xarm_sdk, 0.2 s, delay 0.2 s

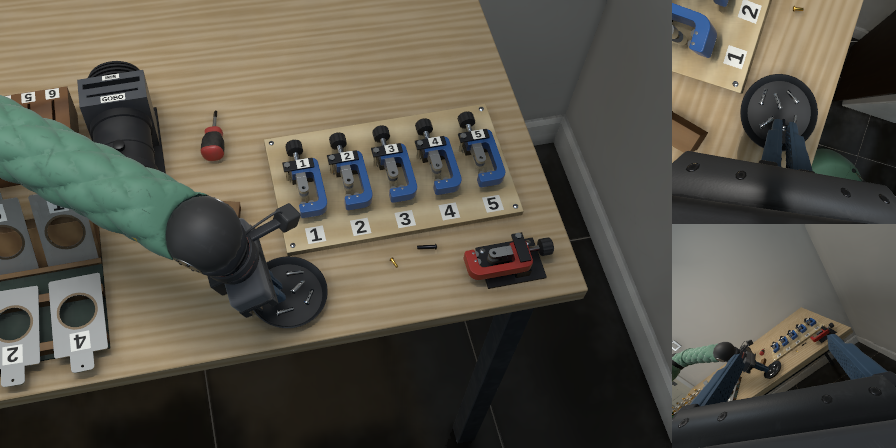R 599 -224 261, 67 74 -7, 67 -64 -37, 110. L 654 204 42, 31 -17 -93, -48 -88 0, 7. Camera 307 -236 1182, 36 34 -87, 70 -71 1
right.set_servo_cartesian([598.8, -224.2, 261.3, -100.9, -67.7, -32.1])
right.set_gripper_position(850)
left.set_servo_cartesian([654.1, 203.9, 42.3, -179.7, -20.9, -28.9])
left.set_gripper_position(53)

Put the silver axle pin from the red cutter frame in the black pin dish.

right.set_servo_cartesian([598.7, -224.1, 261.3, -100.9, -67.8, -32.2])
left.set_servo_cartesian([653.8, 203.9, 38.1, -179.8, -20.8, -28.8])
left.set_gripper_position(0)
